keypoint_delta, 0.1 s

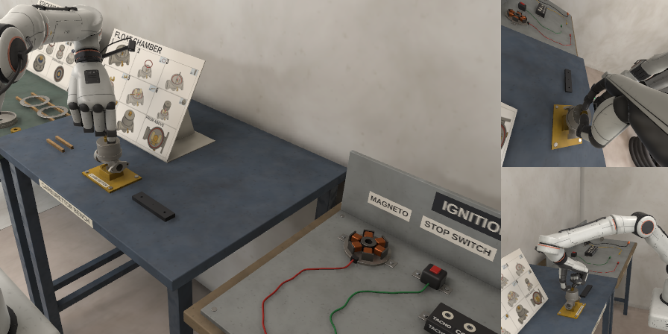R -340 605 1144, 1 100 0, 30 0 -95, 0, tips 23 51 154, 29 83 158, 9 64 89, -14 61 79, -31 59 72. Camera 717, 2 51 86, 100 -4 0

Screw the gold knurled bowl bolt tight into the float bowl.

R500501501499500495496500503t502504499i500496498m500500500r500500500l501500500
